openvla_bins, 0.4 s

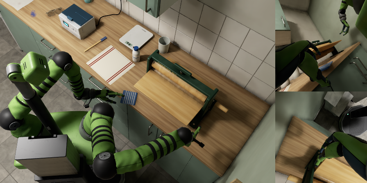R 316 212 1392, 58 -34 74, -31 75 59, 19, tips 16 16 147, 15 67 144, 6 34 83. L -126 51 1689, 84 30 44, -53 41 74, 65, tips 15 14 145, 15 -99 144, 6 -34 81. Camera 2412, 1 -51 -86

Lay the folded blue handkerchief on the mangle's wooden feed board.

128 128 128 128 128 128 39 128 128 128 128 128 128 127 129 128 144 132 133 128 128 128 104 128 122 129 128 139 128 128 128 128
